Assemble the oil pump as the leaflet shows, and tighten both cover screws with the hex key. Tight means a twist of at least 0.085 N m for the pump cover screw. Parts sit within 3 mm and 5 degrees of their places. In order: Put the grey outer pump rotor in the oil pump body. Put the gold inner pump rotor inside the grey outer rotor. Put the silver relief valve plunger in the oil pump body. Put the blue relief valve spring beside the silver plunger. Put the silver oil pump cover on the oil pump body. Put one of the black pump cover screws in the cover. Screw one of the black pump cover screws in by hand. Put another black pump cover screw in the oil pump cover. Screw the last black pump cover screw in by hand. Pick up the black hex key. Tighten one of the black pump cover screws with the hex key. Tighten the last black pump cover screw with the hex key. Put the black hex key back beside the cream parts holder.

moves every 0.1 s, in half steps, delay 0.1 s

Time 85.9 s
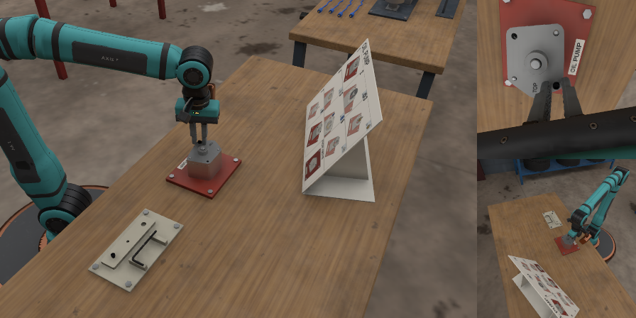C542 R481691478499600500400499498017

R498498500500346500500
R498498499500346500500
R497498501500346500500
R499498501500370500500
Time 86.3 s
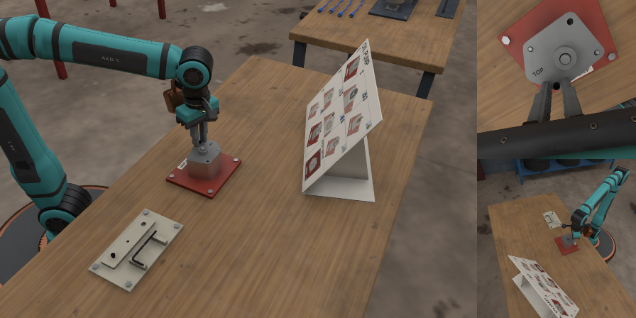C542 R481691478499600500434500425017

R498498501500414500500
hold
hold
hold
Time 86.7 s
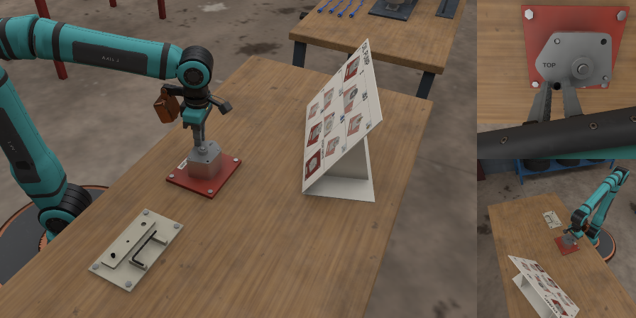C542 R481691478499600500475500403017

hold
R498498500500500500483
hold
hold
hold
